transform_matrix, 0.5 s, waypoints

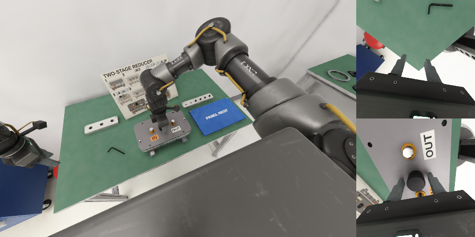R 461 -75 106, 0 0 -100, -100 -3 0, 60. L 430 380 192, 0 -1 -100, -85 -53 1, 48. Base. Camera 117 -27 666, 52 -22 -82, -38 -92 0
right matrix: 0.034 -0.999 -0.001 0.461 -0.999 -0.034 0.001 -0.075 -0.001 0.001 -1.000 0.106; gripper: 0.060
left matrix: 0.529 -0.848 -0.002 0.430 -0.848 -0.529 -0.006 0.380 0.004 0.005 -1.000 0.192; gripper: 0.048
base: 0.000 0.000 0.000

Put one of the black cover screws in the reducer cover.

right matrix: 0.060 -0.998 -0.002 0.463 -0.998 -0.060 0.001 -0.080 -0.001 0.002 -1.000 0.142
left matrix: 0.529 -0.848 -0.002 0.430 -0.848 -0.529 -0.004 0.380 0.002 0.004 -1.000 0.192
